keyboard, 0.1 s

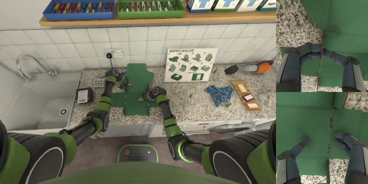R 70 875 428, -1 96 27, 99 -3 15, 71, tips 0 -45 145, 12 43 146, -12 45 145. L -115 842 534, -3 99 14, 100 3 1, 0, tips 0 7 128, 12 -8 129, -12 -8 130. Base. Head 0 60. Camera 895, 0 87 50, 100 0 0

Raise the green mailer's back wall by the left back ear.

R> x1 L> f1 s7 i4
